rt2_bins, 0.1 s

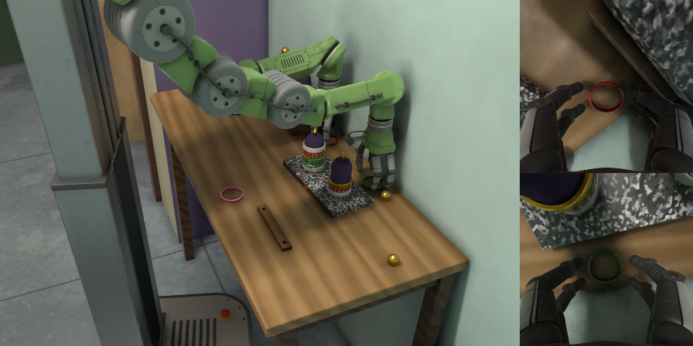R 563 77 828, 1 0 -100, -18 98 0, 66, tips 18 -41 147, 18 41 147, -18 41 146, -18 -41 147. L 478 305 827, 2 0 -100, 49 87 1, 66, tips 19 41 146, 18 -41 147, -18 -41 146, -18 41 146. Base. Camera 202 -999 1617, 5 82 -58, 100 -7 -2

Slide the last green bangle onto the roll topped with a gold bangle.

0 128 127 124 128 128 128 161 128 131 128 128 125 128 128 125 128 128 131 128 130 127 125 128 128 128 161 128 125 128 128 131 128 128 131 128 128 124 128 128 128 128
